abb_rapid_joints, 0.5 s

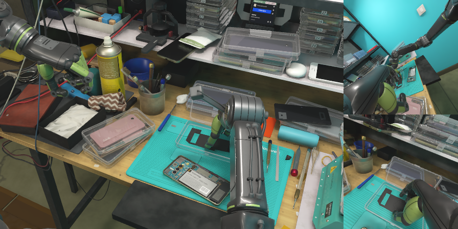R joints 49 44 -32 85 63 -69 23, 597 -267 27, -2 34 -94, 100 6 0, 26, tips 15 18 124, 15 75 126, 7 44 75, -10 40 66, -21 39 59. L joints 143 25 -142 110 -152 -25 -91, 420 -17 197, 5 -33 -94, -17 93 -33, 20, tips 17 -23 106, 17 -71 108, 6 -44 74, -10 -40 66, -21 -39 60. Torso joints 262. Camera -55 -448 642, 71 32 -63, 41 -91 0
T_ROB_R: MoveAbsJ [48.6,43.8,-32.2,84.6,62.6,-69.1,22.9], vmax, fine, tool0;
T_ROB_R: g_MoveTo 26.4;
T_ROB_R: Set_thumb [15.2,18.3,124.4];
T_ROB_R: Set_index [15.0,75.4,125.8];
T_ROB_R: Set_middle [6.6,44.1,74.6];
T_ROB_R: Set_ring [-9.6,39.9,65.6];
T_ROB_R: Set_little [-21.4,39.4,59.4];
T_ROB_L: MoveAbsJ [142.6,24.6,-141.9,110.1,-152.2,-24.9,-90.5], vmax, fine, tool0;
T_ROB_L: g_MoveTo 19.7;
T_ROB_L: Set_thumb [16.7,-22.7,106.4];
T_ROB_L: Set_index [16.8,-71.1,108.0];
T_ROB_L: Set_middle [6.4,-43.6,74.4];
T_ROB_L: Set_ring [-10.0,-40.3,65.7];
T_ROB_L: Set_little [-21.4,-39.0,59.6];
Set_torso [261.8];

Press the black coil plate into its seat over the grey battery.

T_ROB_R: MoveAbsJ [47.8,43.7,-32.2,84.5,62.3,-68.2,22.7], vmax, fine, tool0;
T_ROB_R: g_MoveTo 26.3;
T_ROB_R: Set_thumb [15.3,18.3,124.4];
T_ROB_R: Set_index [14.9,75.5,125.8];
T_ROB_R: Set_middle [6.6,44.0,74.6];
T_ROB_R: Set_little [-21.1,39.5,59.1];
T_ROB_L: g_MoveTo 19.9;
T_ROB_L: Set_thumb [16.4,-22.7,106.5];
T_ROB_L: Set_index [16.8,-71.2,108.0];
T_ROB_L: Set_middle [6.4,-43.6,74.5];
T_ROB_L: Set_little [-20.7,-39.2,59.3];
